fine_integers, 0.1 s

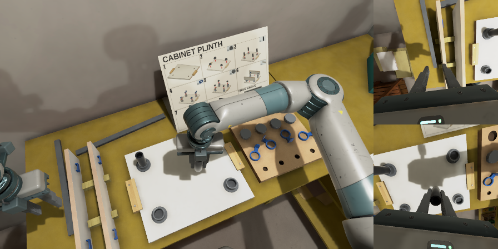R 511 -26 109, 0 -1 -100, -34 -94 1, 28. L 532 423 169, 0 0 -100, 0 -100 0, 44. Base. Camera 245 114 817, 50 -19 -84, -37 -93 -1
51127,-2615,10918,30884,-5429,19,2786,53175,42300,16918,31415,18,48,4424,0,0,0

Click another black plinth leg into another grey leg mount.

47940,4073,11131,30951,-5430,-1,0,53170,42285,16905,31412,19,46,4424,13,13,-1
